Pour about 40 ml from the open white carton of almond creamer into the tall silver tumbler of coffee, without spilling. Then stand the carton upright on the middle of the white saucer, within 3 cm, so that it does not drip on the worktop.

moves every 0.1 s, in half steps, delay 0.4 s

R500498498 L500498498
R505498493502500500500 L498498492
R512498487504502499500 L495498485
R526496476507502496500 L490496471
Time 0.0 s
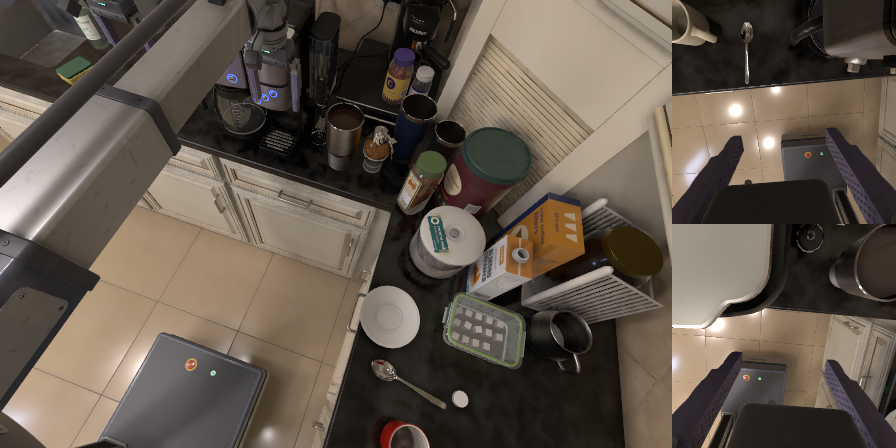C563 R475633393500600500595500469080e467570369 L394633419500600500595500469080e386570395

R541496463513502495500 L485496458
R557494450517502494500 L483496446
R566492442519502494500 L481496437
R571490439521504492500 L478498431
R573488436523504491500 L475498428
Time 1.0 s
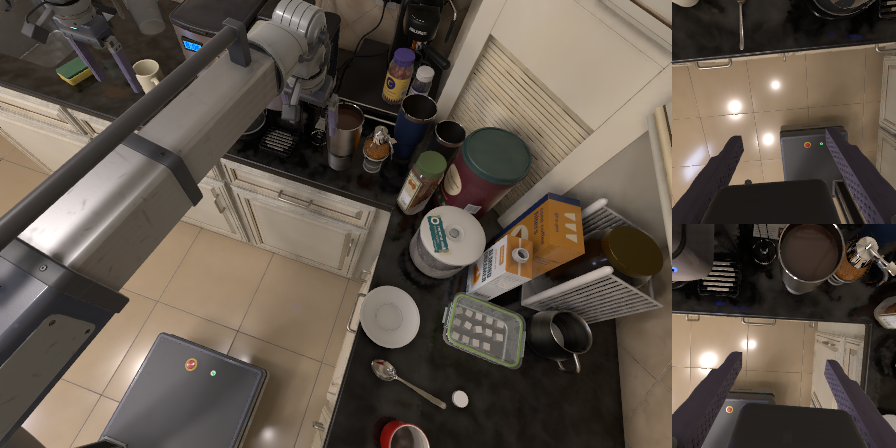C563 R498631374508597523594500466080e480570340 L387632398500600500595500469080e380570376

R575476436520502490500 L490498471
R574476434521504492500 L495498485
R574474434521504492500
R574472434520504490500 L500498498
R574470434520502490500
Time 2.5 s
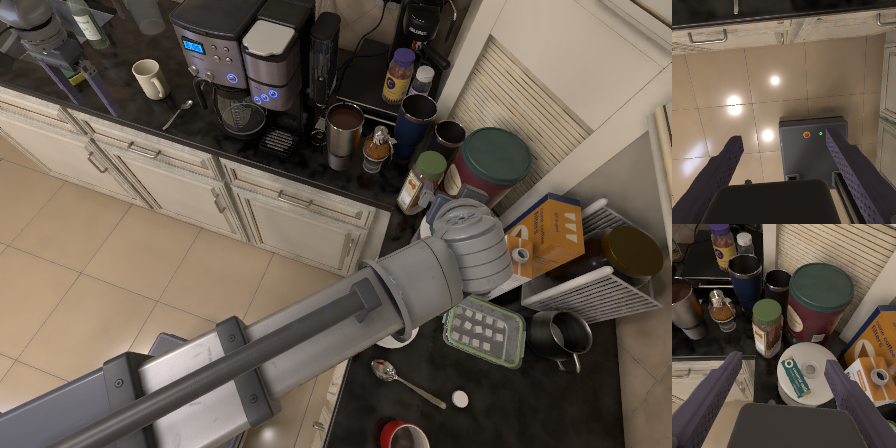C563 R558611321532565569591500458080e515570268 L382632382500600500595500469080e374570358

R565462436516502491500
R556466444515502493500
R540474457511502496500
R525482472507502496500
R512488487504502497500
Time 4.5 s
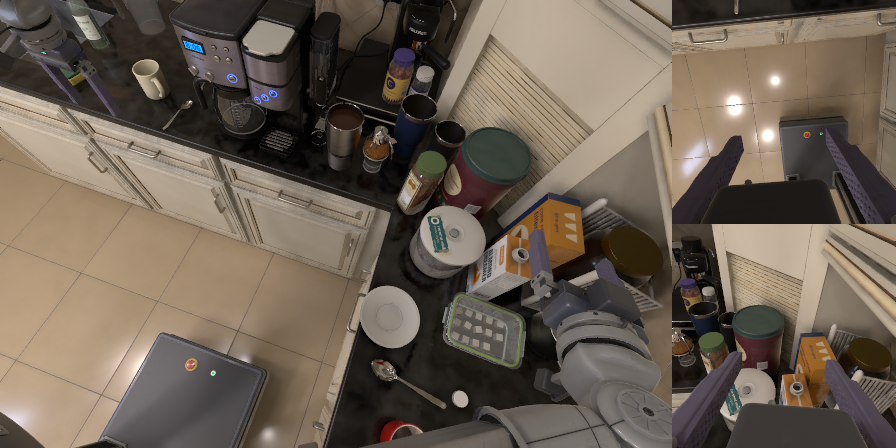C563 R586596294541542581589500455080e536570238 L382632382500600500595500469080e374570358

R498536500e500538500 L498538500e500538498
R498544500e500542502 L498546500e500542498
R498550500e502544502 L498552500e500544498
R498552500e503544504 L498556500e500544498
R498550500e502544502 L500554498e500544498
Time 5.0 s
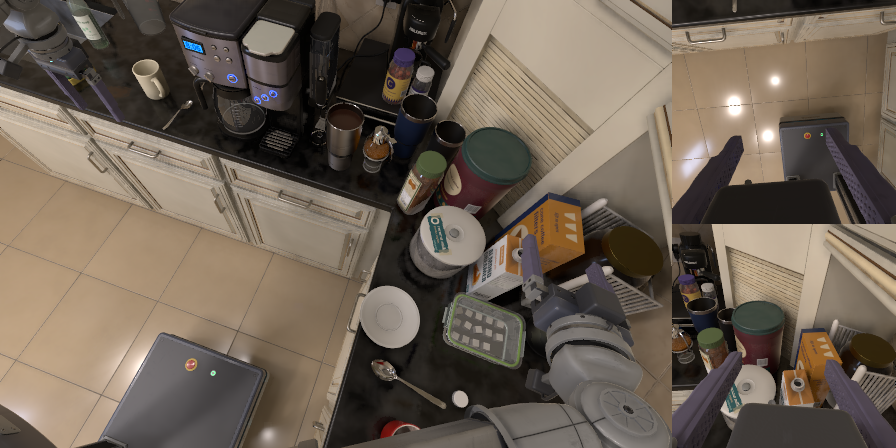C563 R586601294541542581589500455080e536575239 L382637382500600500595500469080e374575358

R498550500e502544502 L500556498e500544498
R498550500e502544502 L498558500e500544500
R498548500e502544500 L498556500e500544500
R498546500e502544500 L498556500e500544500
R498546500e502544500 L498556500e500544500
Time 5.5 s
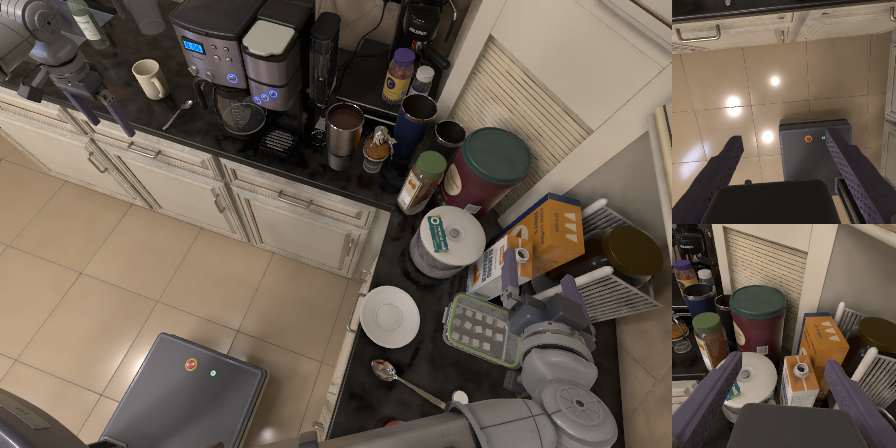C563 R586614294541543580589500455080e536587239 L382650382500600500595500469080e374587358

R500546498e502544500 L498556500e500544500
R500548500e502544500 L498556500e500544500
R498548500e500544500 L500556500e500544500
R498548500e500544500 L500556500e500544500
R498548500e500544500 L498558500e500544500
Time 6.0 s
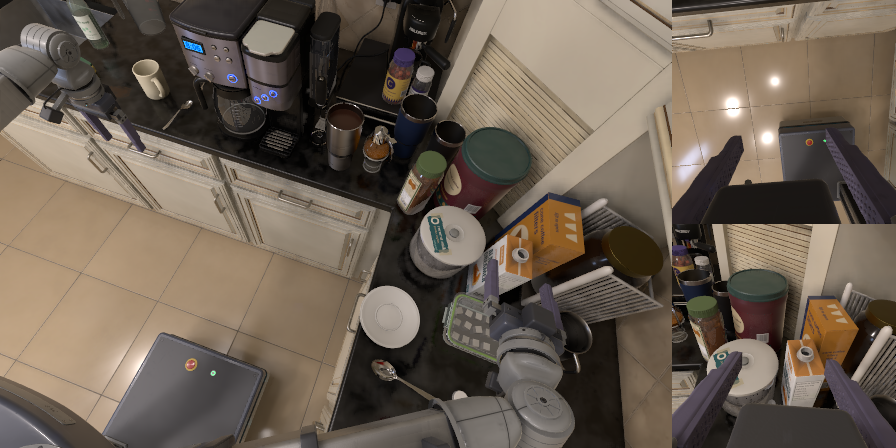C563 R586627294540544580589500455080e536599239 L382662382500600500595500469080e374599358

R498546500e500544500 L498556500e500544500
R498546500e500544500 L498556500e500544500
R498546500e500544500 L498556500e500544500
R498546500e500544500 L498556500e500544500
R498548500e500544500 L498558500e500544500
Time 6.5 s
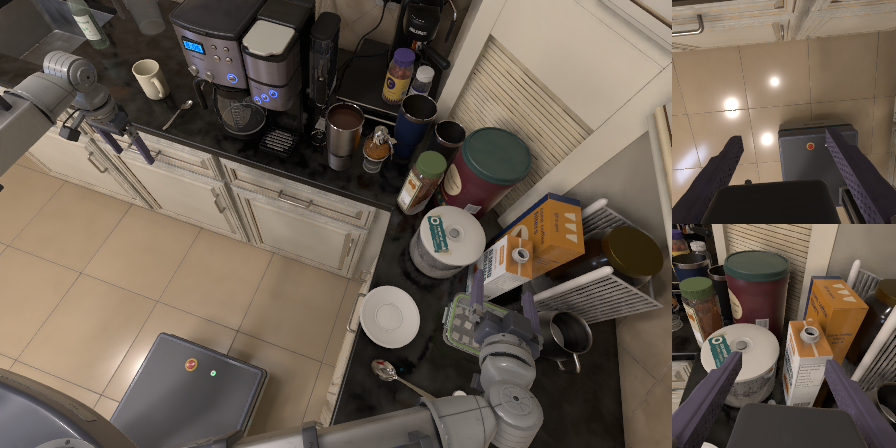C563 R586640294540544580589500455080e536612239 L382675382500600500595500469080e374612358

R498546500e500544500 L500556500e500544500
R498546500e502544500 L500556500e500544500
R500546498e502544500 L500556500e500544500
R500548498e502544500 L498556500e500544500
R498546500e500544500 L498554500e500544500
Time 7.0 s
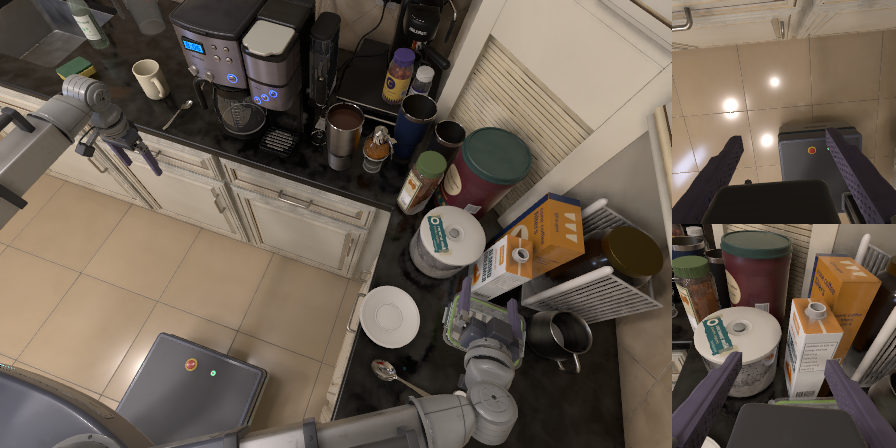C563 R586652294541544580589500455080e536624239 L382687382500600500595500469080e374624358

R498546500e500544502 L498556500e500544498
R498546500e500544500 L498556500e500544498
R498542500e500544500 L498550500e500544498
R498534500e500544498 L498544500e500544498
R498524500e500532498 L500532500e500532498
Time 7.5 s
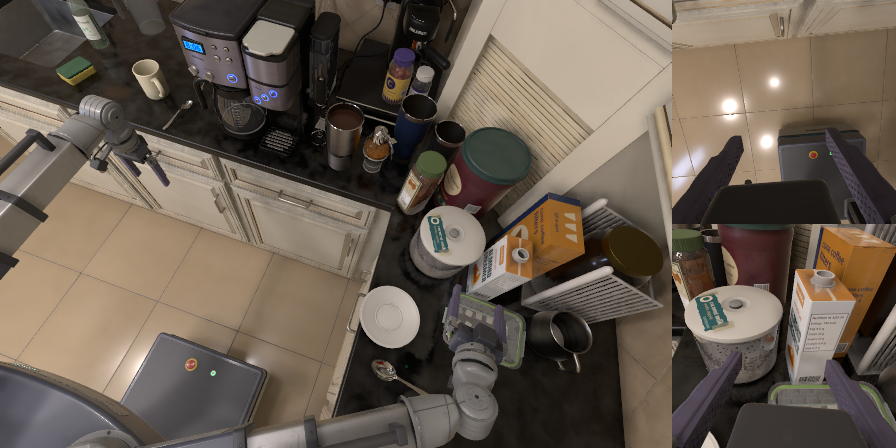C563 R586664294541544580589500455080e536637239 L382700382500600500595500469080e374637358

R500516500e500520500 L500518498e500520498
R500506500e502508500 L500506498e500508498
L498502500
hold
hold
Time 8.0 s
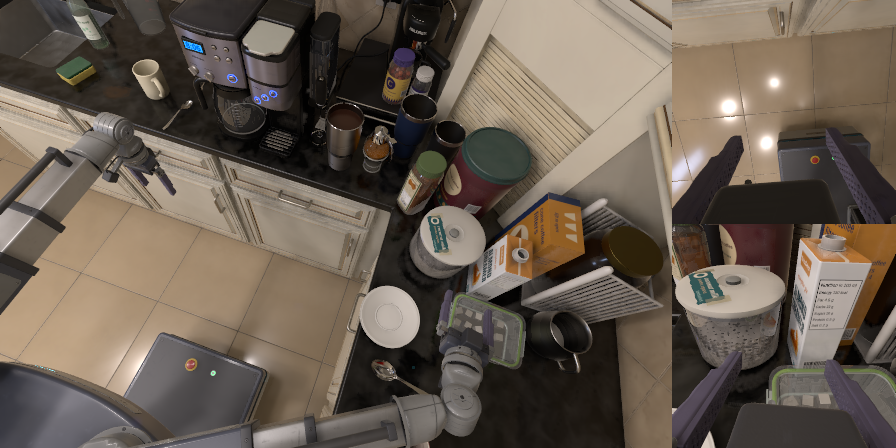C563 R586675294541542581589500455080e536648239 L382711382500600500595500469080e374648358

hold
R504498501500498500497
R511498502500496500500
R523498503500492500500
R536498505500488500500
R546498505500486500497
R549498508500484500497
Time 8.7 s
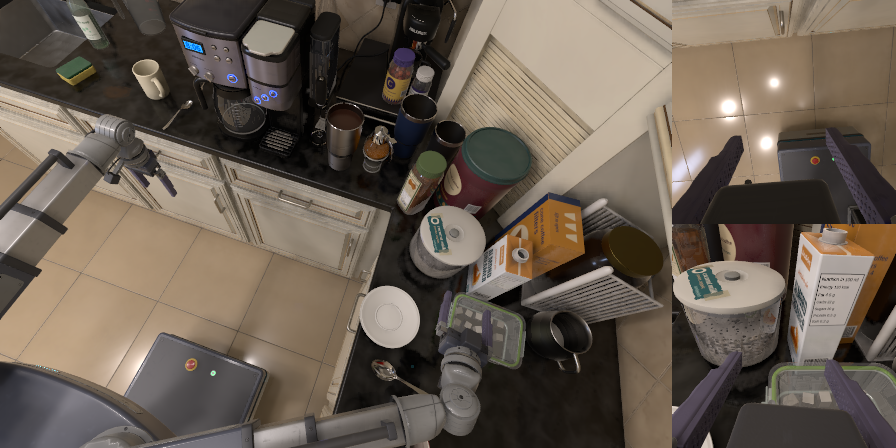C563 R586676294540542581590500455080e536649239 L382712382500600500595500469080e374649358

R552496514500484500497
R549496523500486500500
R539498539
R526496558500496500500
R519496563 L498498500
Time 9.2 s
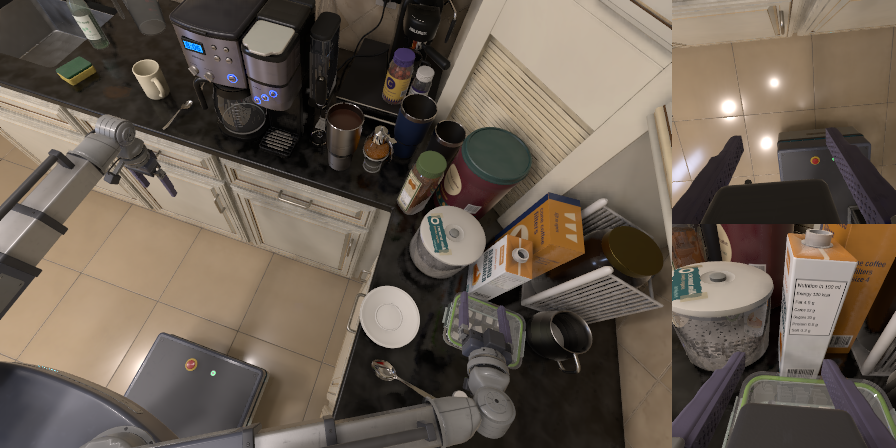C563 R596676296531542585594500466074e552650238 L382712382500600500595500469080e374650358

R514496560
R512498547
R508496537
R505496524
R503496516
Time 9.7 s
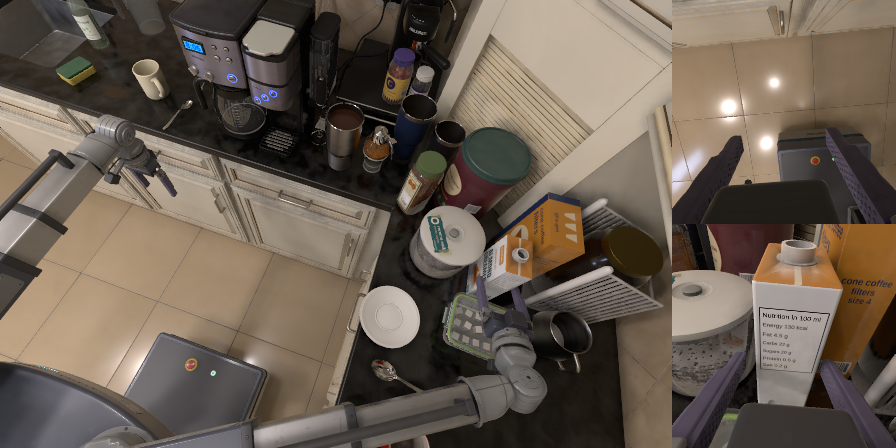C563 R606676307525542587596500473073e566650248 L382712382500600500595500469080e374650358

hold
hold
R498496500500500498497
hold
R498498500500500500500
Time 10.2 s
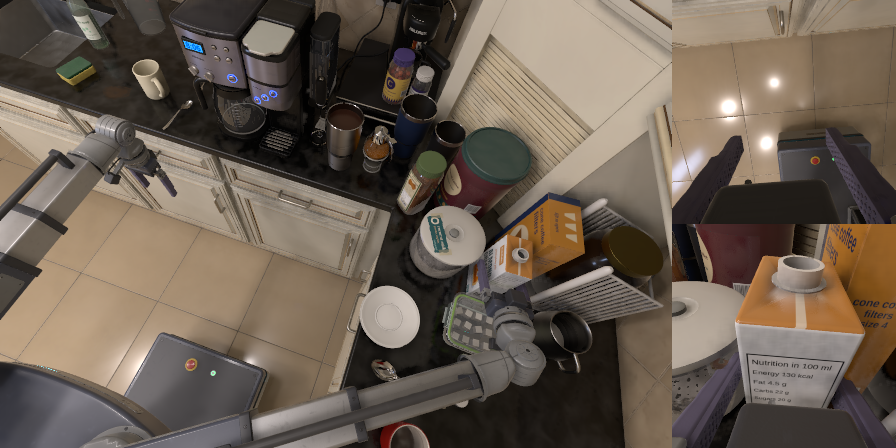C563 R609676316525542587596500473073e569650255 L382712382500600500595500469080e374650358

hold
R498498498500500500497
R498496498500500500497
hold
R498496500500500500497
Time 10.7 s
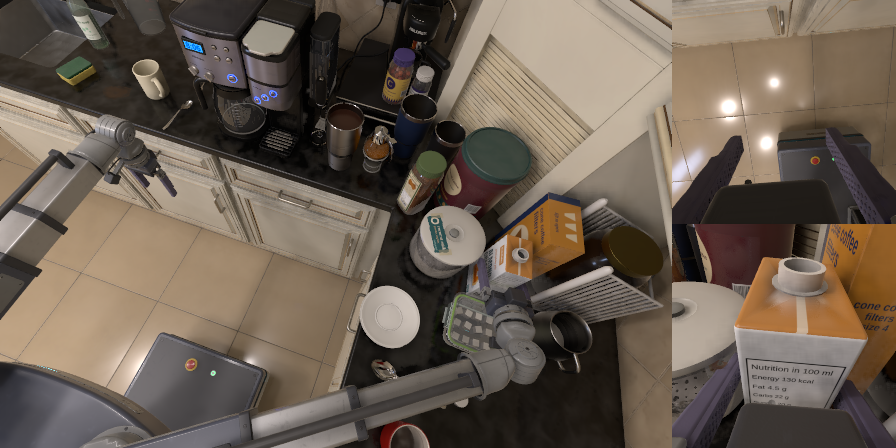C563 R609676317525542587596500473072e569650256 L382712382500600500595500469080e374650358

hold
R498498500500500500497
hold
R498498500500500500497
hold
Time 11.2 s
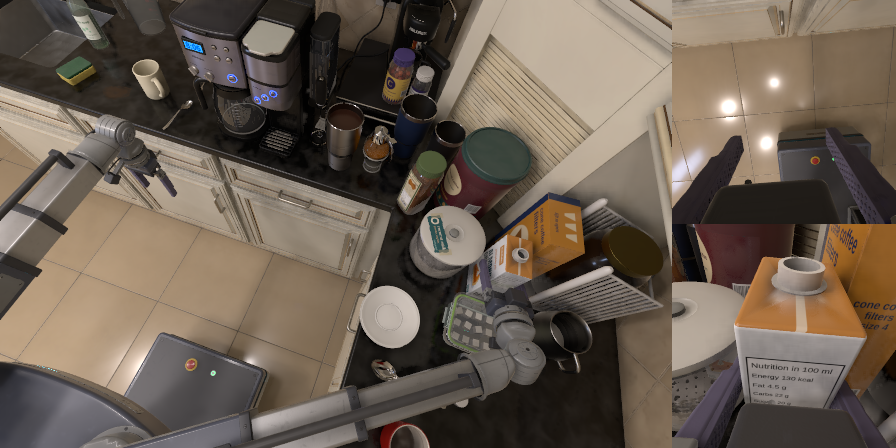C563 R609676317525542587596500473064e569650256 L382712382500600500595500469080e374650358

R496496501500500500497
hold
R496496501500500500497
hold
hold
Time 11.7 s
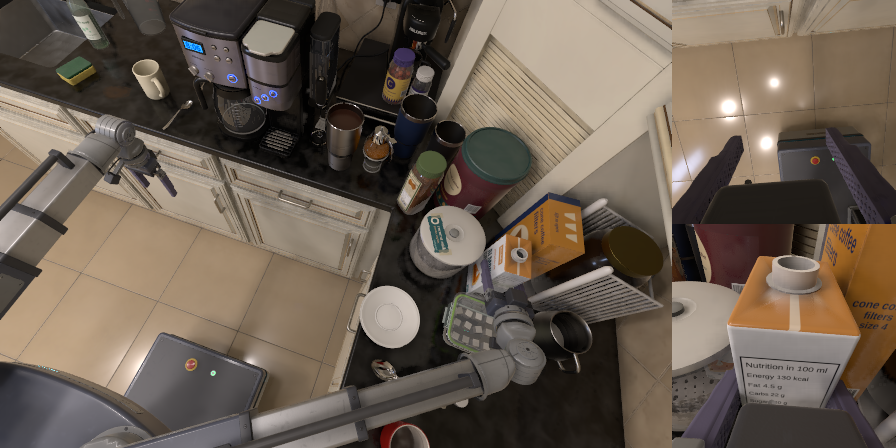C563 R609676317525542587596500472058e569650256 L382712382500600500595500469080e374650358

R498492500 L498494500
R498482500e502484500 L498482500e500484500
R498464500e502468500 L498466500e500468500
R498448498e502458498 L498452498e500458500
R498438498e501454496 L498442498e500454500
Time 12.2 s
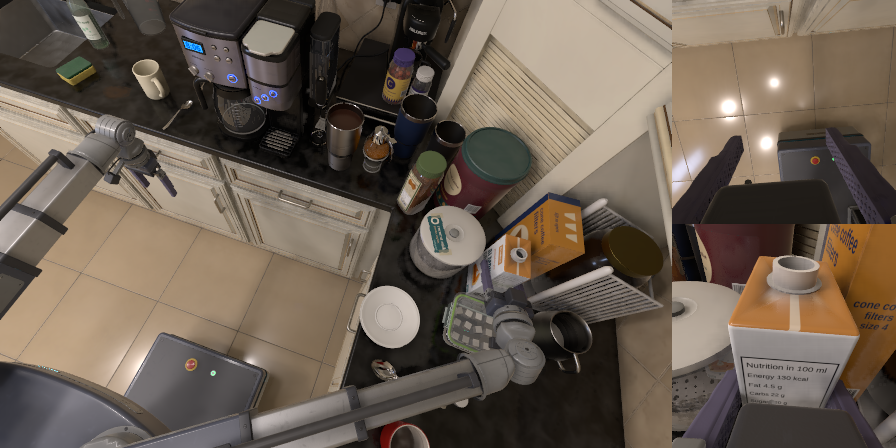C563 R609676317525542587596499472057e569650256 L382712382500600500595500469080e374650358

R498438498e501454496 L498440500e500454500
R498442500e502456498 L498442500e500456500
R498444500e502456498 L498440500e500456500
R498446498e502456500 L498442500e500456500
R498456498e502456502 L498450500e500456500
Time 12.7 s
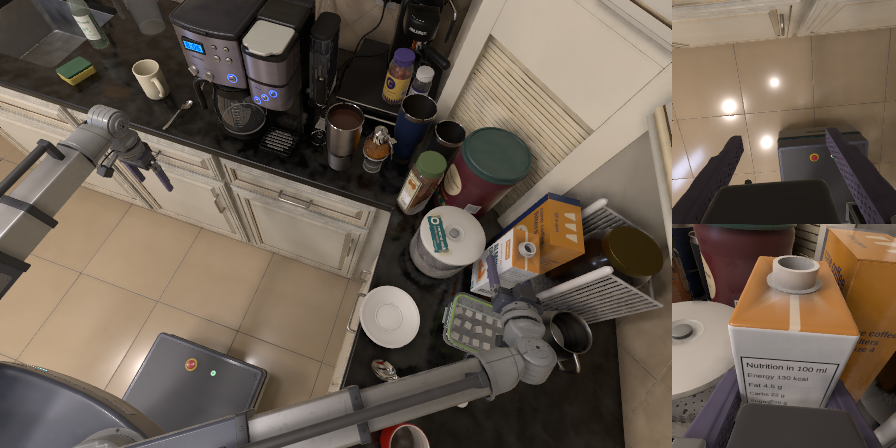C563 R609667317525541588596500472057e569641255 L382704382500600500595500469080e374641358

R498472500e503468504 L498466498e500468498
hold
hold
R498496498
hold
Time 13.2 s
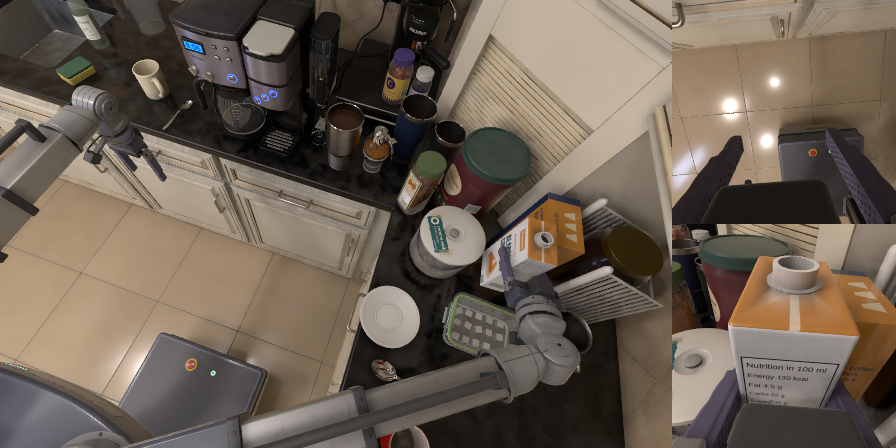C563 R609655316525541587596500472057e569628255 L382691382500600500595500469080e374628358

L498498500
R494496493
R492496483
R485494464
R472494444
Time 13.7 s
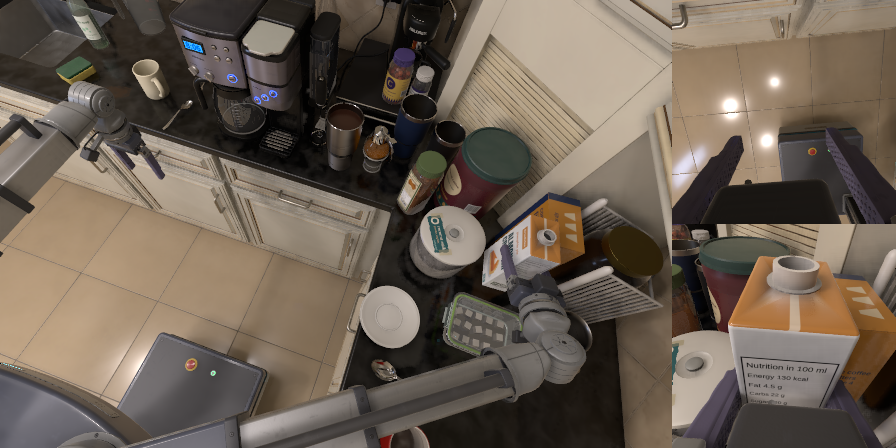C563 R609654317525542587596500472057e569627256 L382690382500600500595500469080e374627358

R453496430
R434496426500500502500
R417496441501496504500
R401498465501492506500
R392502491500490510500
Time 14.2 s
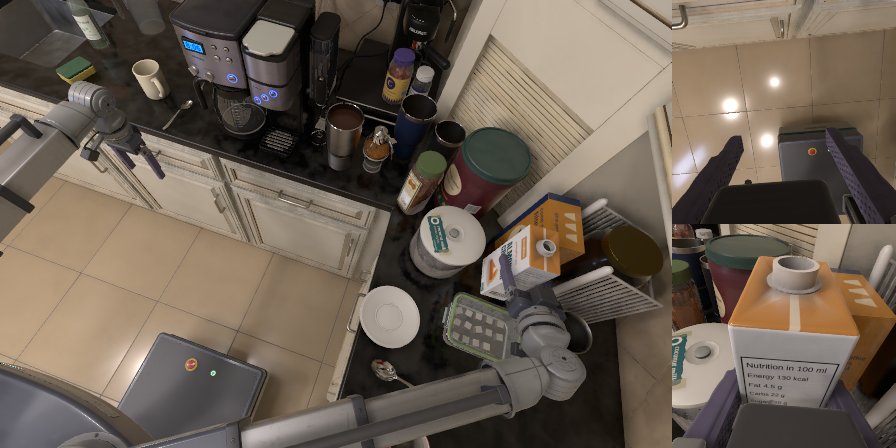C563 R606654309525542587596500472057e566627249 L382690382500600500595500469080e374627358

R391502514500488512500
R394502530500486512500
R395502538498486513500
R399504545499486515500
R402502550497486517500
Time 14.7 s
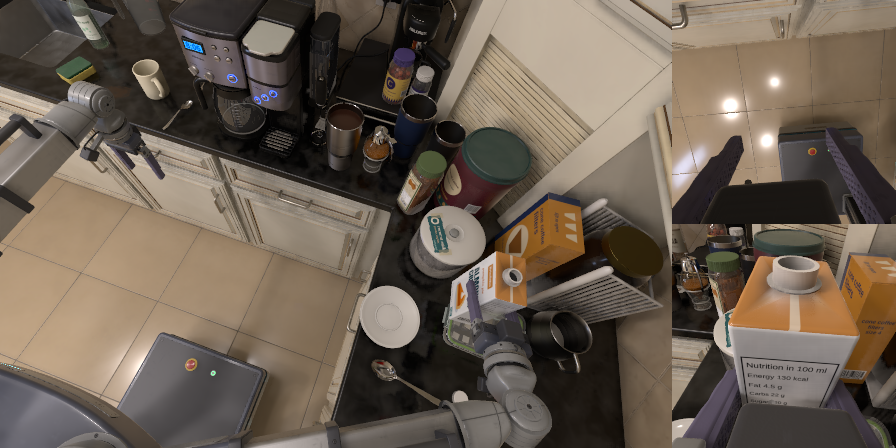C563 R584654297519543588597505477057e547627238 L382690382500600500595500469080e374627358

R403502556497486517500
R406502560497486517500
R411502565496486519500
R416502570496486521500
R422500577494488522500
